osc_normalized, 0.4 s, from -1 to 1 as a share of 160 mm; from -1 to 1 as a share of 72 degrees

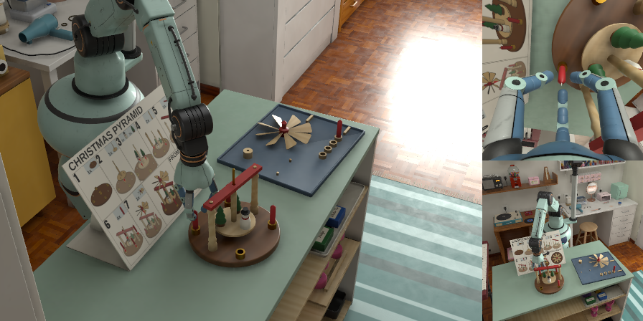R 458 -296 97, -1 0 -100, 97 -26 -1, 30, tips 0 -25 147, 19 11 146, -19 11 146. Base. Camera 1097 -1313 1114, -36 72 -59, 89 45 0

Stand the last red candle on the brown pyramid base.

[-0.006, 0.258, 0.235, 0.000, 0.000, 0.000, 0.12, 0.000, -0.020, -0.001, 0.021, 0.012, 0.000, -0.018, 0.009, 0.000, 0.000, 0.000, 0.000]
